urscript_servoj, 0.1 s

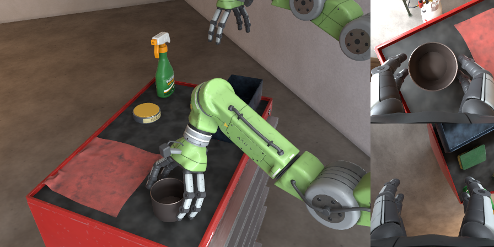R joints 25 55 43 14 121 146 31, 622 -452 1155, 0 0 -100, 42 91 0, 126, tips 18 -74 147, 18 74 147, -18 74 147, -18 -74 147. L joints -18 -6 56 65 99 134 -71, 550 178 996, 25 45 -86, 88 -47 0, 103, tips 19 60 147, 18 -59 147, -18 -60 147, -18 60 147. Torso joints 780. Camera 257 683 1606, 36 -74 -57, -91 -41 -4
servoj([0.4392, 0.9530, 0.7567, 0.2451, 2.1198, 2.5491, 0.5452]) # right
rq_move(0) # right
set_thumb([0.018, -0.074, 0.147]) # right
set_index([0.018, 0.074, 0.147]) # right
set_middle([-0.018, 0.074, 0.147]) # right
set_ring([-0.018, -0.074, 0.147]) # right
servoj([-0.3134, -0.1126, 0.9844, 1.1274, 1.7255, 2.3344, -1.2381]) # left
rq_move(46) # left
set_thumb([0.019, 0.060, 0.147]) # left
set_index([0.018, -0.059, 0.147]) # left
set_middle([-0.018, -0.060, 0.147]) # left
set_ring([-0.018, 0.060, 0.147]) # left
set_torso([0.780])

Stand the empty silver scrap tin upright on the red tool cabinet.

rq_move(45) # left
set_index([0.018, -0.060, 0.147]) # left
